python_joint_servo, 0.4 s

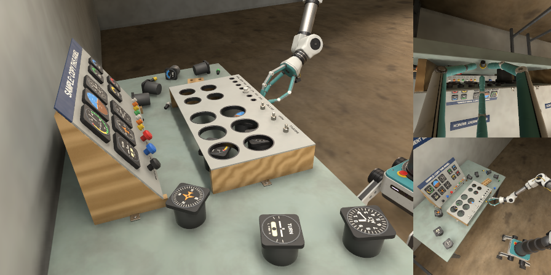R joints 59 59 -116 80 -58 -29 91, 651 -342 832, 85 13 -50, 12 89 43, 32, tips 0 -22 200, 20 11 199, -20 11 199. Torso joints 485. Base. Camera 1347 614 1392, -35 -77 -53, -89 45 -8
arm.servo_j([1.030, 1.025, -2.030, 1.395, -1.017, -0.510, 1.592])
arm.gripper.move(0.032)
arm.move_thumb(0.000, -0.022, 0.200)
arm.move_index(0.020, 0.011, 0.199)
arm.move_middle(-0.020, 0.011, 0.199)
torso.move(0.485)
base.move(0.000, 0.000, 0.000)

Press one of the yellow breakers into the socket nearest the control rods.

arm.servo_j([1.010, 0.972, -2.017, 1.312, -1.043, -0.495, 1.641])
arm.gripper.move(0.025)
arm.move_thumb(0.000, -0.018, 0.199)
arm.move_index(0.016, 0.009, 0.199)
arm.move_middle(-0.015, 0.009, 0.199)
